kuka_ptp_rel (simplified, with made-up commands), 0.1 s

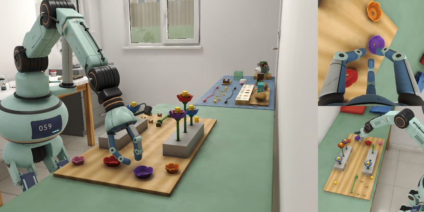R joints 6 48 74 4 18 56, 714 -72 55, 51 -4 -86, 36 -90 25, 26, tips 0 -22 146, 19 11 146, -16 10 146. Torso joints 255. Base. Camera 1316 -598 406, -67 70 -25, 73 68 -3

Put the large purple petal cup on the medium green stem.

PTP_REL {A1 -0.02, A2 0.79, A3 -0.81, A4 -0.04, A5 0.02, A6 0.05}
GRIP(19.7)
SET_index({index_x -1.0, index_y -0.7, index_z -0.1})
